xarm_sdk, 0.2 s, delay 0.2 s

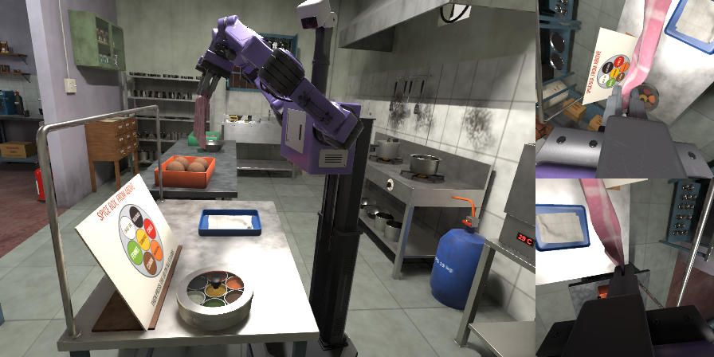R 473 -152 558, 37 1 -93, 93 5 37, 2. L 464 45 558, 37 2 -93, -93 -5 -37, 12. Base. Camera 531 1045 573, -27 -92 -28, -96 26 6
right.set_servo_cartesian([472.9, -152.0, 558.0, 158.2, 0.3, 93.0])
right.set_gripper_position(21)
left.set_servo_cartesian([464.4, 45.4, 557.6, -158.4, 0.1, -87.0])
left.set_gripper_position(108)
base.move(0.0, 0.0, 0.0)

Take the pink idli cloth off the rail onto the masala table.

right.set_servo_cartesian([458.0, -118.3, 520.0, 161.8, 0.2, 90.7])
right.set_gripper_position(37)
left.set_servo_cartesian([457.5, 79.6, 520.5, -162.0, 0.3, -89.3])
left.set_gripper_position(79)
